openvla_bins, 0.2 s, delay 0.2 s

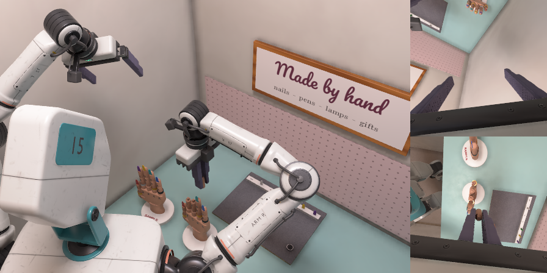R -9 135 1099, 7 73 68, 66 -55 52, 16. L -247 -171 1017, 19 22 96, -98 12 17, 128. Base. Camera 1930, -6 -73 -68

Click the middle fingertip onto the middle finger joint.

125 134 133 128 128 128 0 128 128 128 128 128 128 255 128 128 128
